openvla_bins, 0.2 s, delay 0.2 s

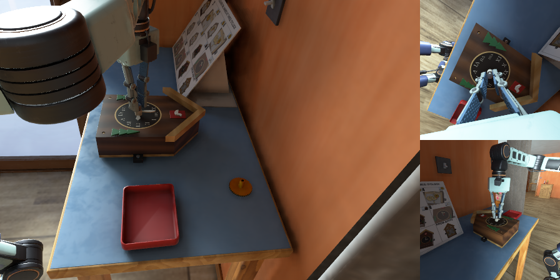R -183 -99 727, -12 75 66, 56 -49 67, 16. Camera 540, 13 -74 -66

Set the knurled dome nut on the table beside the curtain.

128 128 128 139 65 72 0
